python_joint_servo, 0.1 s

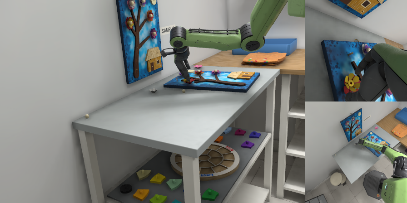R joints 8 39 92 -106 65, 393 -497 47, -31 -2 -95, 19 -98 -4, 28, tips 15 17 124, 15 76 125, 6 44 74, -10 40 66. Torso joints 733. Base. Camera 449 795 379, 8 -94 -32, -99 -5 -10
arm.servo_j([0.140, 0.672, 1.604, -1.849, 1.133])
arm.gripper.move(0.028)
arm.move_thumb(0.015, 0.017, 0.124)
arm.move_index(0.015, 0.076, 0.125)
arm.move_middle(0.006, 0.044, 0.074)
arm.move_ring(-0.010, 0.040, 0.066)
torso.move(0.733)
base.move(0.000, 0.000, 0.000)

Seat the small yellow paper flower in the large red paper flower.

arm.servo_j([0.136, 0.669, 1.596, -1.835, 1.136])
